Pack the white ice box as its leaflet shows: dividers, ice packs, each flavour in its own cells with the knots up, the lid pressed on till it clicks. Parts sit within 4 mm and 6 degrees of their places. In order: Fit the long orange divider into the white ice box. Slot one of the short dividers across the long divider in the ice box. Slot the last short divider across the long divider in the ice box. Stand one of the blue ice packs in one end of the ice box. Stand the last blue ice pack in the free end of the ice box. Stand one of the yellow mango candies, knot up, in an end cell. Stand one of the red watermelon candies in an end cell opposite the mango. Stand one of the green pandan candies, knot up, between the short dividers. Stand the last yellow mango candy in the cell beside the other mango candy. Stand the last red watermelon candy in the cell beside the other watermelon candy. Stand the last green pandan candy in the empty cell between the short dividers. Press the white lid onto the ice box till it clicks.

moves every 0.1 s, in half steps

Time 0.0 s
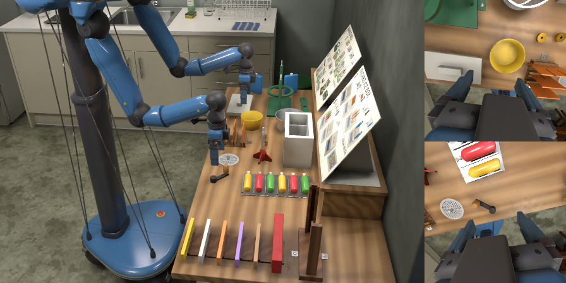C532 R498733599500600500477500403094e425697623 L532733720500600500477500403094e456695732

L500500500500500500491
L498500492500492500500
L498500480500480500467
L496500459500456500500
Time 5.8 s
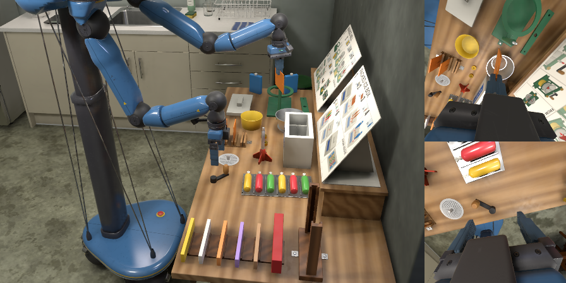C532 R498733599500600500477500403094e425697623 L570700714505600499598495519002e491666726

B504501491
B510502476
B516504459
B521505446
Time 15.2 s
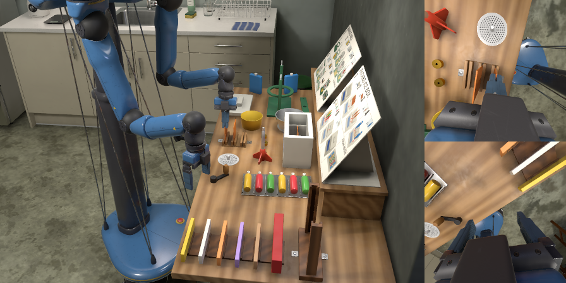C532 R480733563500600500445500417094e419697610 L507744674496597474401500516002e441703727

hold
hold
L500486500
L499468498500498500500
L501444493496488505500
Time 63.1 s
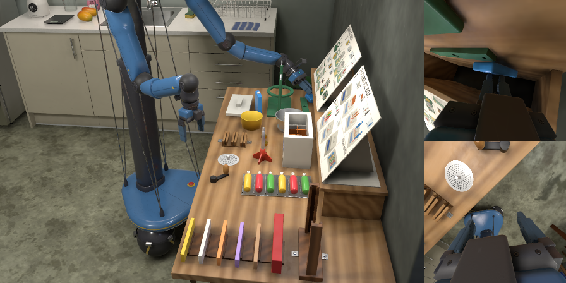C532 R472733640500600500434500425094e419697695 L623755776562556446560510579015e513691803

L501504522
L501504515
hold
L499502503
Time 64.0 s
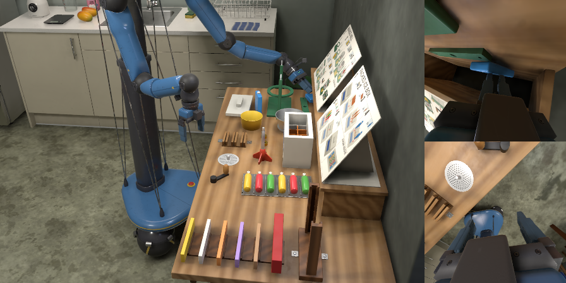C532 R473733640500600500434500425094e419697695 L623755778562557446560511580015e513691804

L493500474
L495502478
L497506486
L498506492
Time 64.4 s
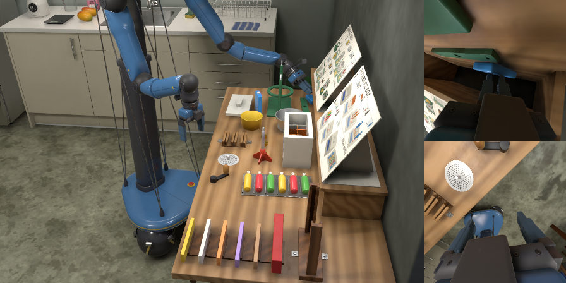C532 R472733640500600500434500425094e419697695 L622755774562557447559510580015e511692802

hold
hold
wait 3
L499508498
hold
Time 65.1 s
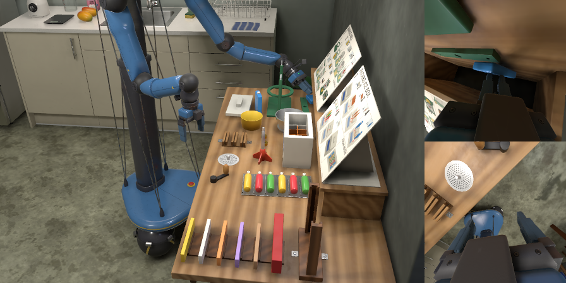C532 R472733640500600500434500425094e419697695 L622755774562557447559510580015e511692802

L498508501
L498508505
L500508512
L501508515
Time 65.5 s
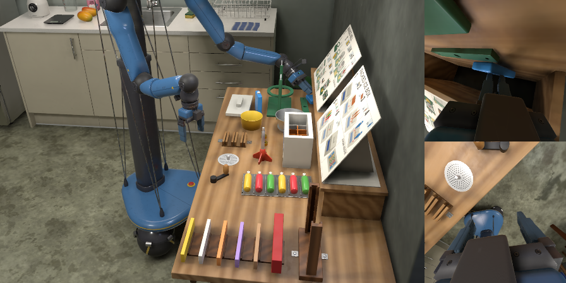C532 R472733640500600500434500425094e419697695 L622755775562557446559511580015e512692802

L502506517
L501506518
L501506518
L501504515
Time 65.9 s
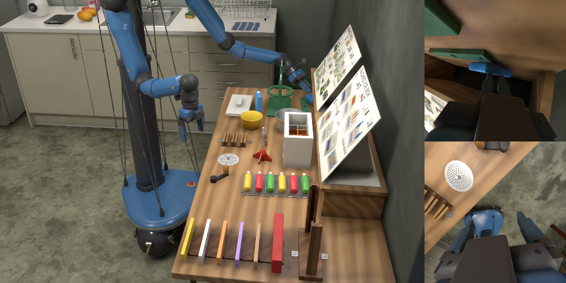C532 R472733640500600500434500425094e419697695 L623755778562557446559511580015e513691804

L501506511
hold
hold
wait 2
L500508504
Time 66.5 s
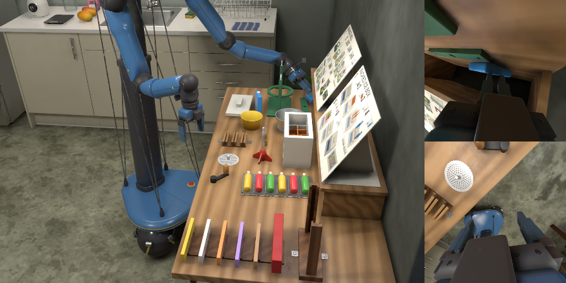C532 R472733640500600500434500425094e419697695 L623755779562557446559511580015e513691804

hold
hold
L501498502
L501494506502498499500
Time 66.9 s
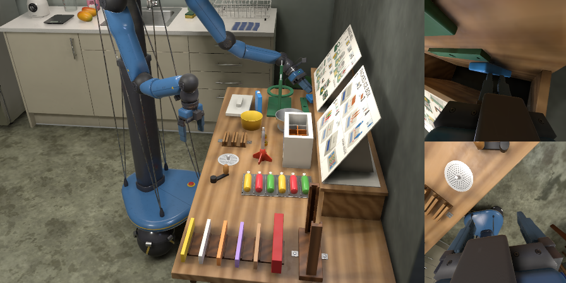C532 R472733640500600500434500425094e419697695 L623755780562557446559511580015e513691804

L504488520501492490500
L508486535501484481500
L510492538499482478500
L509504534499482478500
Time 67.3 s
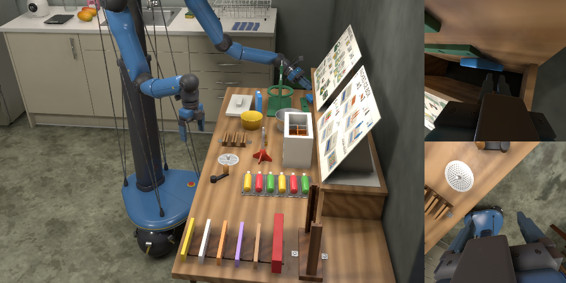C532 R473733640500600500434500425094e419697695 L624753786573550453552504585015e508693805

L508510527500486484500
L503510519501490490500
L503504510
L499502503
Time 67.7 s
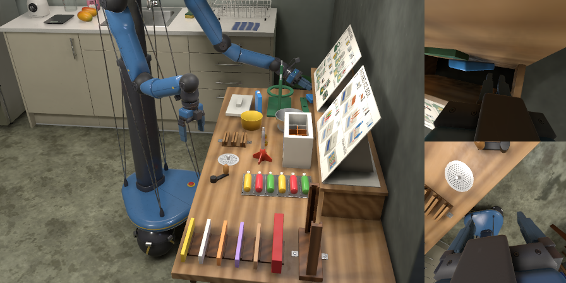C532 R473733640500600500434500425094e419697695 L625755790580543459545500589015e507694805

hold
hold
hold
hold
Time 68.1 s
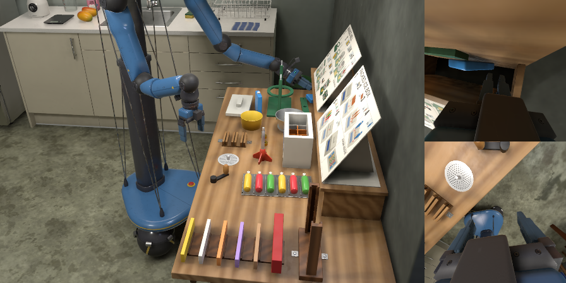C532 R472733640500600500434500425094e419697695 L625755790580543459545500589015e507694805

R500504500 L500498500
R500512500e500512500 Le493516499
R500522500e500524500 L500498500e486530499
R498526501e500532500 Le483540498
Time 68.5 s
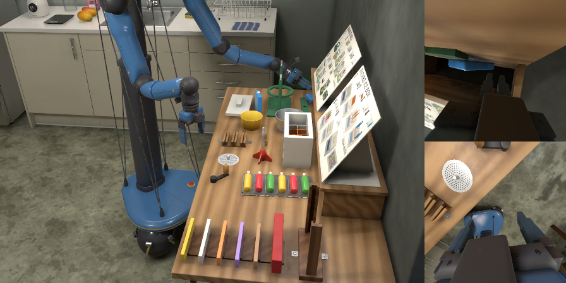C532 R473737640500600500434500425094e419700695 L626755790580543459545500589015e506697805

R500530500e500534500 Le483542498
R500534500e500536500 Le486544499
R500536500e500536500 Le487542498
R500534500e500536500 Le488540500
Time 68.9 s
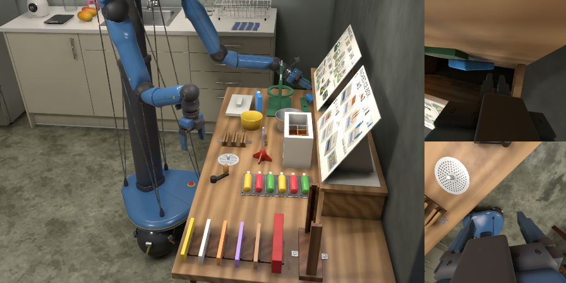C532 R473745640500600500434500425094e419708695 L625755790580543459545500589015e502707804

R500530500e500532500 L500500500e491536500
R500524500e500526500 Le493528499
R500516500e500518500 L500500500
R500508500
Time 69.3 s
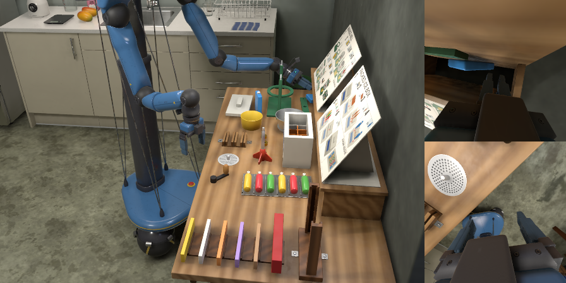C532 R473749640500600500434500425094e419714695 L626755790580543459545500589015e501713804

hold
hold
hold
L504506495
L510512492499500498500
